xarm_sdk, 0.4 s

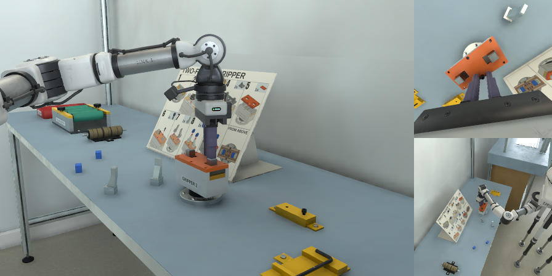R 751 96 902, 0 0 -100, 37 93 0, 17. Base. Camera 262 -594 1141, 56 80 -24, 82 -57 0
arm.set_servo_cartesian([751.4, 96.4, 902.3, 179.9, 0.0, 158.1])
arm.set_gripper_position(130)
base.move(0.0, 0.0, 0.0)

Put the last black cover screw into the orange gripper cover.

arm.set_servo_cartesian([751.3, 94.7, 906.8, 179.9, 0.2, 159.1])
base.move(0.0, -0.1, 0.0)
